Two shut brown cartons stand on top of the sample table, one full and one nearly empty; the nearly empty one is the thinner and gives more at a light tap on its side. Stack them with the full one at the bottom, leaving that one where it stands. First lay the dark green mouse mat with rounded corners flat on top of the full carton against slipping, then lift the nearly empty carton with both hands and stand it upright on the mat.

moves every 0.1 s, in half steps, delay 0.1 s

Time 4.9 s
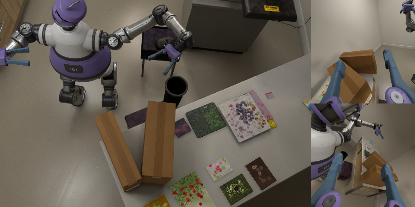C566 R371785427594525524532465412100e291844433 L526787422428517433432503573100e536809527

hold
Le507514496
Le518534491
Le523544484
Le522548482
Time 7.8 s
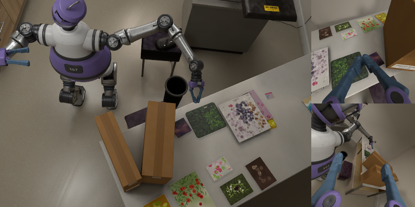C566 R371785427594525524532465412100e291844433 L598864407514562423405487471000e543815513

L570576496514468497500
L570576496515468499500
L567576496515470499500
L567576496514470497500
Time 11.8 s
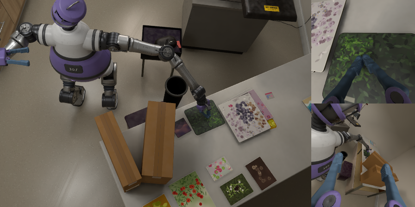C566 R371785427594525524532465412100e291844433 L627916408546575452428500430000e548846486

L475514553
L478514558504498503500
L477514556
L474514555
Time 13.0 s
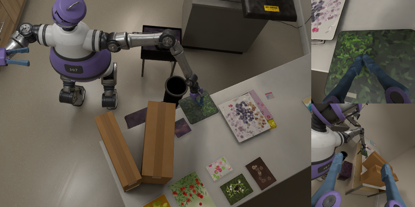C566 R371785427594525524532465412100e292844433 L617916429546575453428500430000e547821493

L494502505495492503500
L489490505486488503500
L487478504479484504500
L487468506476480501500
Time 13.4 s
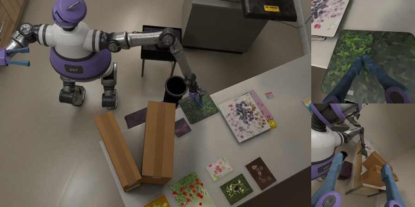C566 R371785427594525524532465412100e292844433 L615914430549571450435491425000e546819497

L485470510473478500500
L483478511471476501500
L480484510471476501500
L477492512471476501500
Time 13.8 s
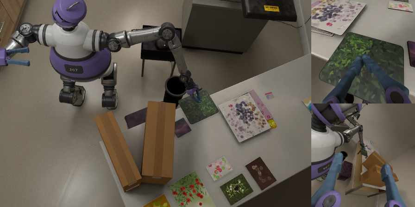C566 R371785427594525524532465412100e292844433 L611909432559560445449474418000e545817504

L477494512471476501500
L477496512472478498500
L476496514472478498500
L476496514471476501500
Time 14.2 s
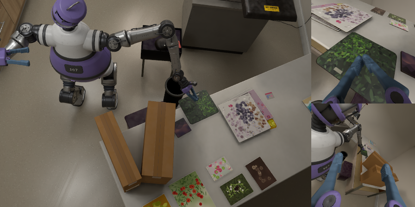C566 R371785427594525524532465412100e292844433 L606907435569547445464456418000e544818509

L475496512471476501500
L475498512472478498500
L476498514472478498540
L474498515470478499540
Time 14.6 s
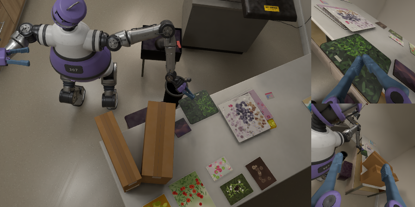C566 R371785427594525524532465412100e292844433 L601907438577537448476441423000e545821511

L470500517469480500540
L469502518469482500534
L466502517469482500500
L466504517468482498500
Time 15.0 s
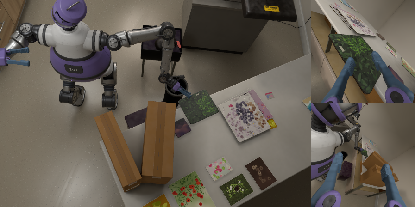C566 R371785427594525524532465412100e292844433 L593907442585524454489422439045e546825510

L467504519468482498500
L467506519468484498500
L467506519468484498500
L474512515467484501500
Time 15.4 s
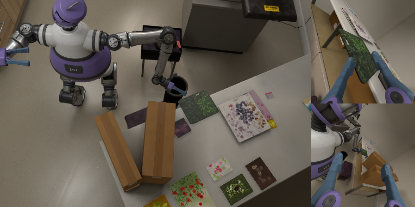C566 R371785427594525524532465412100e292844433 L587908446591513460494410457045e547830506

L483520511467482501500
L490526507469482500500
L496532504469484500500
L499532503470484502500
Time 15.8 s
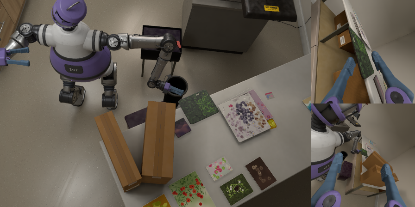C566 R371785427594525524532465412100e292844433 L583912448595504469498402480045e549837498

L501530502474486502500
L501522502480490501500
L500516500487494502500
L500508500494496501500
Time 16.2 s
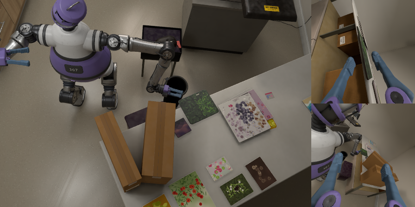C566 R371785427594525524532465412100e292844433 L583918449597500477500400498045e548844488

hold
hold
L506500495
L513500487
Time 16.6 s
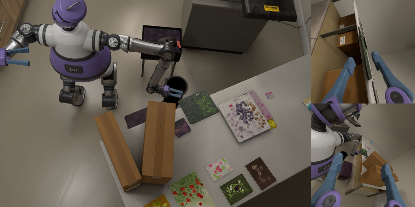C566 R371785427594525524532465412100e292844433 L584919448598500479500400500045e548845486

L522500478
L530500471
L533500468
L531500469
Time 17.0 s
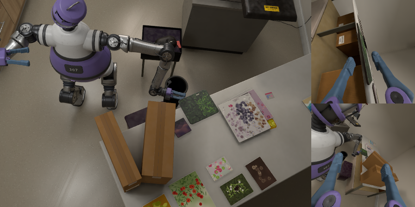C566 R371785427594525524532465412100e292844433 L590919442598500479500400500045e548846485

L523500475
L514500484
L507500492
hold
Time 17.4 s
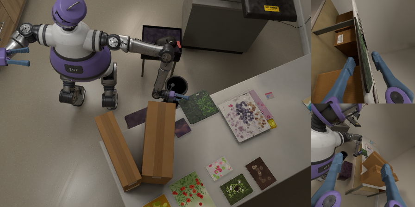C566 R371785427594525524532465412100e292844433 L594919438598500479500400500045e548847484

hold
L500500500500500500460
L501500502500500500460
L500500500500500500460
L500500500500500500479
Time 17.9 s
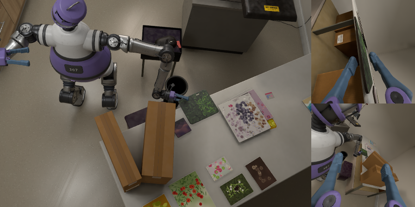C566 R371785427594525524532465412100e292844433 L594919438598500479500400500008e548847484

hold
hold
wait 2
L500488500
L499474498500502500500
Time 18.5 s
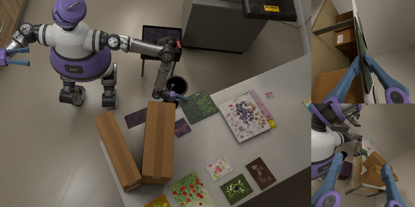C566 R371785427594525524532465412100e292844433 L594919438598500479500400500004e548847484

L498454496500504500500
L496436493500506500500
L494418483499510498500
L489408474499514498500
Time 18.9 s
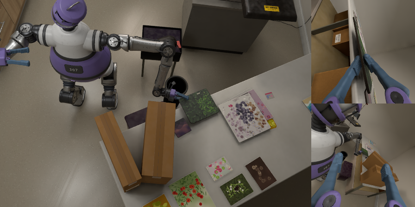C566 R371785427594525524532465412100e292844433 L593907437597501475501400500004e549838496

L487402469499518498500
L485398465499520498500
L484398463499520498500
L484400463499518498500e487476558
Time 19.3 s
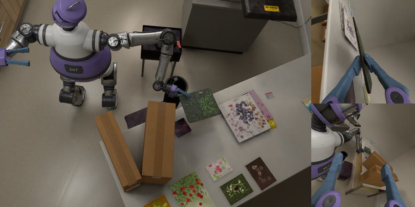C566 R371785427594525524532465412100e292844433 L590885430593501462501400500004e546829511

L484400463499518498500
L484400463499520498500
L484400463499520498500
L484400463499520498500
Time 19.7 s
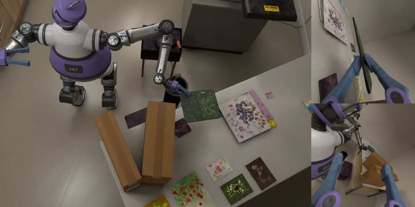C566 R371785427594525524532465412100e291844433 L587865423587501451501400499004e544826519

L482400464499520498500
L482404464499520498500
L483420466500522500500
L487438469498526501500
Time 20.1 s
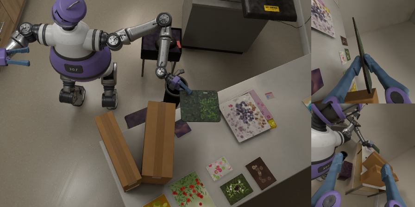C566 R371785427594525524532465412100e291844433 L582841413577501437500400499004e540820527

L488462470497530499500
L488480475499534498500
L486492476500536500500
L487496478498536501500
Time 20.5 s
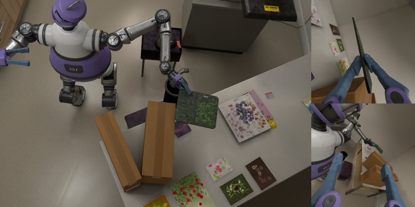C566 R371785427594525524532465412100e291844433 L579834407560501420500400499004e538820530

L487498478500536500500
L487500478500536500500
L486500476500538500500
L487498478499538498500
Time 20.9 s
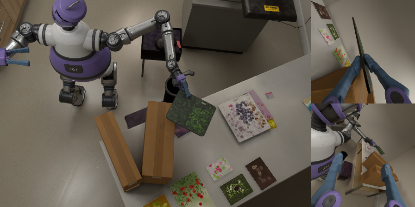C566 R371785427594525524532465412100e291844433 L576833402535501406500400499004e539829531

L485498479498536501500
L485496479498536501500
L484496477500536500500
L485498479500536500500
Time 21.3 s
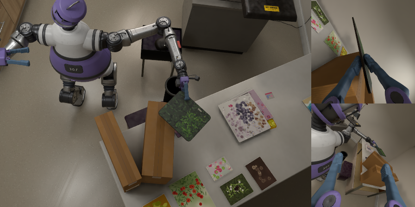C566 R371785427594525524532465412100e291844433 L574833398510500401500400500004e542837528

L485498479498536501500
L486498480498536501500
L484496481500536500500
L484496481500536500500
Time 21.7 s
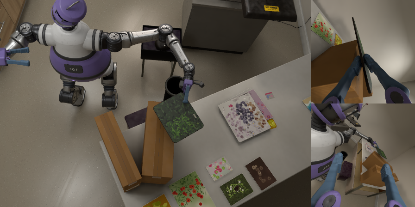C566 R371785427594525524532465412100e291844433 L570832393478500402500400500004e546842516

L486498480500536500500
L486498480500536500500
L486498480500536500500
L486500480498534501500
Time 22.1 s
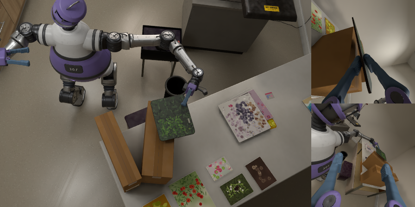C566 R371785427594525524532465412100e291844433 L567832389455501411500400500004e548841504

L487508482498530501500
L489518483500524500500
L491530482500514500500
L492536484500508500500
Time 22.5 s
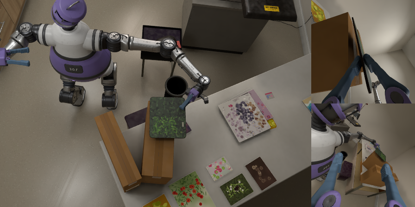C566 R371785427594525524532465412100e291844433 L564835384434500425500400500004e548839485

L496530491
L496520493
L498510496
hold
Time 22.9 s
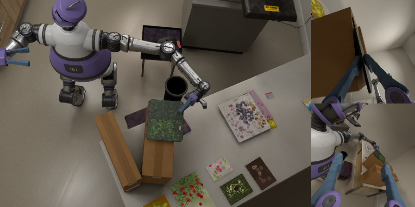C566 R371785427594525524532465412100e291844433 L563841382432500426500400500004e548839483

hold
L500504500
L500510500
L498516501
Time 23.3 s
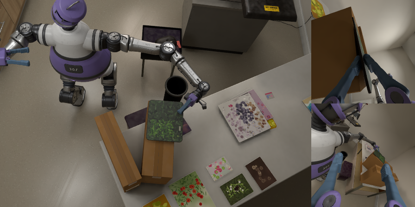C566 R371785427594525524532465412100e291844433 L563842382432500426500400500004e548839483

L498518501
L498516501
L497512499
hold
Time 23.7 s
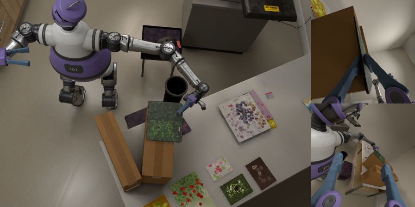C566 R371785427594525524532465412100e291844433 L563845382433500426500400500004e548839483

L500502500502502499500
hold
hold
R502500499502500499500 L500500500500500500534
R505500497504500498500
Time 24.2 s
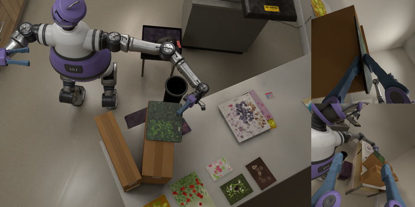C566 R371785427594525524532465412100e291844433 L563845382432501427499400500004e548839483

R512502492509500496500
R520504486516502492500
R528506479523502488500 L504500500500498500500
R534506474529502486500 L512500501500494500500
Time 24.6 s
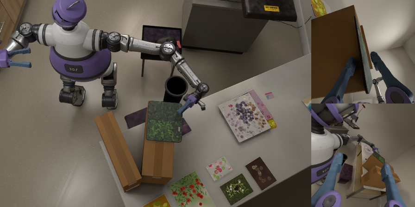C566 R374786425595520525530470409100e293846433 L563845382432501427499400500040e548839483

R537506471530502485500 L527500504500488500500
R537504471532502484500 L540498509500482500500
R537506471532502484500 L547486510503478501500
R538506472531504482500 L546472511507476501500
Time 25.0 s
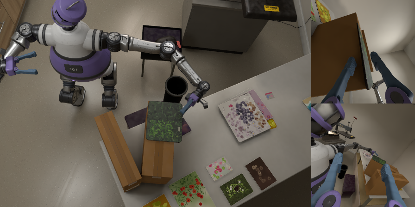C566 R382787419596503526526489404100e297853432 L568845383439501421499400500040e548839486

R537506471531504482500 L532450511514478502500
R537506471532502484500 L514432511519480502540
R538508468532504484500 L487430506521484503540
R537514466533506486500 L464438500524486504540
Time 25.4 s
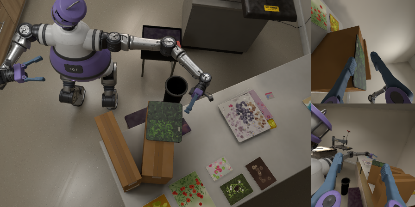C566 R390788412596485523525510404100e302861431 L575835385453509412501401490040e549839494

R535520462532506488500 L437458491525486505540
R536524460532506488500 L418478483525486505540e500502527
R537530457533508490500 L405488480525486505540
R536534455534510492500 L403490479527486504540
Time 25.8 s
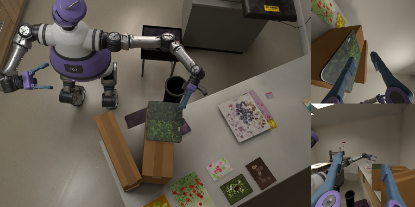C566 R398792404595470513523531408100e306869432 L562825384462524411507404471040e548838500

R534534456535510494500 L400492478527486504540
R533534454535510494500 L400494478525486505520
R533534454534510492500 L400496478525486505500
R536536455534510492500 L401496480527488504500
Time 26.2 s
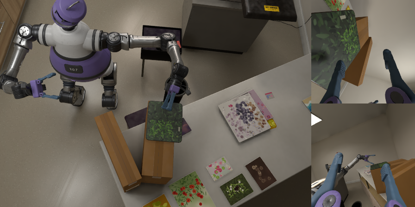C566 R407801393593463496519556420100e309874433 L537823378472542414515413453100e549836496

R535536454534510492500 L401500480527488504500
R533536454534508492500 L401506480525486505500
R534540456533510495500 L400512483525486505500
R534544461532512497500e494488496 L399516486527486504500e480494411
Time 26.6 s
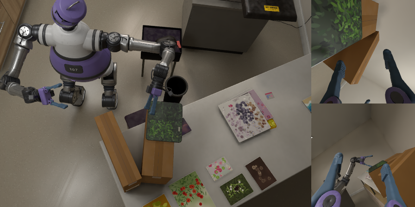C566 R415809382590460480518574436100e310874432 L515823374479558421523425438100e547837478

R533550463530512498500e483460488 L398516484527486504500
R533556468529512499500 L401514485525486505500
R530566467529514504500 L408518486522488504500
R530568470527514504500 L420514488520490504500
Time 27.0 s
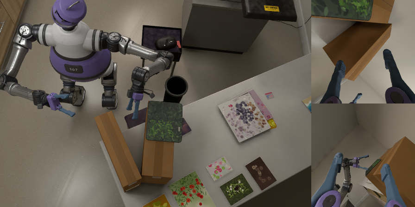C566 R422819376587465465515586451100e308867430 L495826371484570431531437429100e542835462

R528568471527516504500 L440510492515492504500
R530570471527516504500e513432480 L462506495510494502500
R530570471525514505500 L483504497
R530570471525514505500
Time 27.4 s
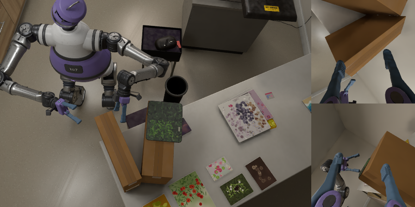C566 R429836368582477448507595470100e310851425 L481829369487578439538447424100e534832449

R531570473527516504500 L500500500
R531570473527514504500
R528564475525512505500
R523556479522512504500
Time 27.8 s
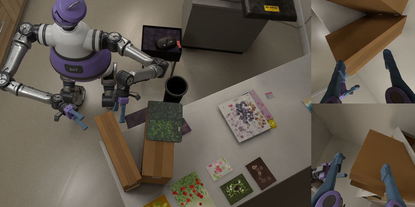C566 R435850363577490437503599487100e317849423 L481829369487578439538447424100e534833449

R518540487515510504500e532488493
R512526492510506502500e522492496
R504512496e508494498
R502504499e502494499 L500500500502500499500
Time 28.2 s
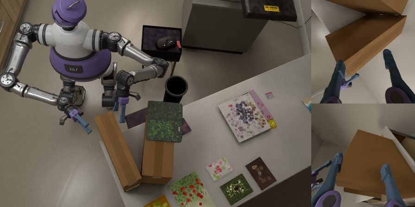C566 R439860359572500431500600500100e324847421 L481829369486578439538447424100e535832449

Re500500500 L500500500
hold
hold
L500508500
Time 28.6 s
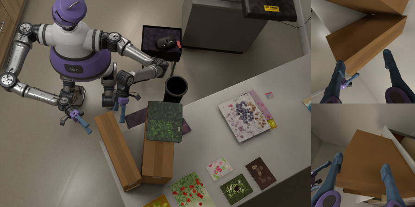C566 R439860359572500431500600500100e324847421 L481829369487578439537447424100e534832449

L500518500
R504500498 L503528501
R510500497 L504536503
R518500496 L503542501
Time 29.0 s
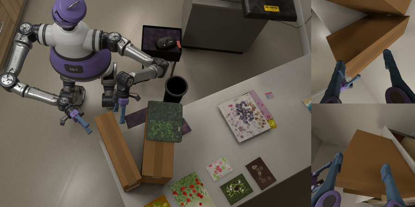C566 R440860359572500431500600500100e325847421 L481834369487578439537447424100e536835451

R522500491 L503542501
R525500492 L501544502
R525500492 L500546500
R525500492 L500548500
